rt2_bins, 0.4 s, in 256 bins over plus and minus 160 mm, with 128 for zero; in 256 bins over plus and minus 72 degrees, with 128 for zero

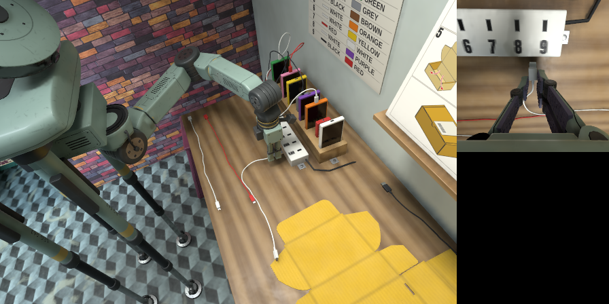R 666 -113 51, -1 0 -100, 1 -100 0, 15. Base. Camera 497 -696 798, 3 66 -75, 94 -28 -20

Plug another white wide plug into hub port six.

0 128 128 125 128 128 128 231 128 128 128
